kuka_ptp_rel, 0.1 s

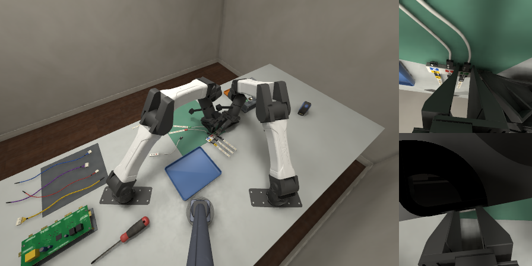R joints 14 52 67 82 62 56, 393 -102 16, -43 37 -82, 72 69 -6, 25. L joints 41 54 51 78 58 -96, 388 -54 15, -37 -38 -85, 69 -72 2, 20. Camera -87 1 634, 59 1 -81, 2 -100 0

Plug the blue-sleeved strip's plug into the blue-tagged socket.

R: GRIP(14.9)
L: PTP_REL {A1 0.26, A2 -4.01, A3 5.54, A4 -2.21, A5 0.05, A6 1.25}
